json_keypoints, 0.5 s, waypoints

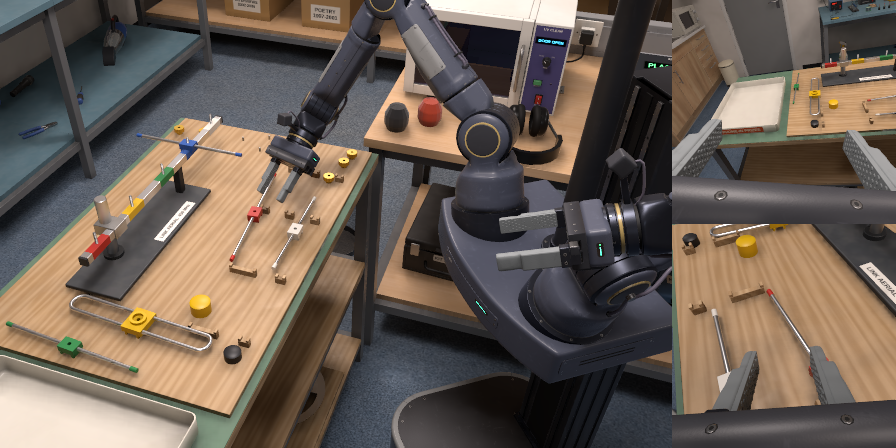R 474 -380 100, 64 47 -61, 59 -80 1, 46. L 295 255 422, 84 -44 -31, -52 -81 -27, 110. Base. Camera 709 816 972, -24 -75 -62, -95 30 1
{"right": {"points": [397.1, -436.1, 173.1, 454.2, -353.5, 99.7, 493.3, -406.4, 100.0]}, "left": {"points": [193.4, 307.9, 458.6, 260.8, 202.4, 404.2, 328.4, 307.9, 438.8]}, "base": [0.0, 0.0, 0.000]}

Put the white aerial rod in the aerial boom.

{"right": {"points": [379.0, -402.4, 136.5, 406.8, -305.7, 63.3, 460.6, -343.5, 63.4]}, "left": {"points": [193.6, 307.9, 458.5, 261.0, 202.4, 404.2, 328.6, 307.9, 438.8]}}
